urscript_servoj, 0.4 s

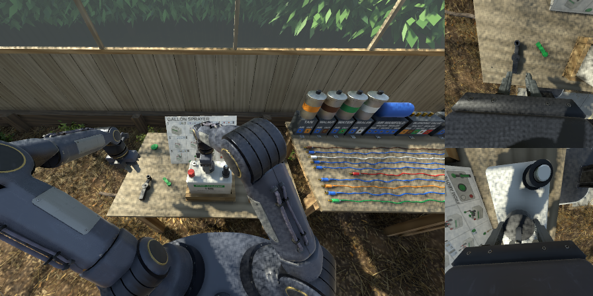R joints -55 56 -31 83 10 57 119, 459 68 201, 1 0 -100, -100 4 -1, 61. L joints 39 26 18 94 -32 56 -6, 438 423 195, 0 0 -100, 1 -100 0, 29. Torso joints 506. Base. Head 0 49. Camera 51 2 797, 66 0 -75, 0 -100 0
servoj([-0.9526, 0.9723, -0.5360, 1.4564, 0.1695, 0.9894, 2.0848]) # right
rq_move(114) # right
servoj([0.6856, 0.4554, 0.3224, 1.6447, -0.5558, 0.9860, -0.1032]) # left
rq_move(188) # left
set_torso([0.506])
set_base([0.000, 0.000, 0.0000])
set_head([-0.0002, 0.8514])

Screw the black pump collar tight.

servoj([-0.9442, 0.9735, -0.5263, 1.4485, 0.1645, 0.9988, 2.0645]) # right
rq_move(82) # right
servoj([0.6853, 0.4548, 0.3224, 1.6455, -0.5560, 0.9857, -0.1025]) # left
set_base([0.000, 0.000, 0.0002])
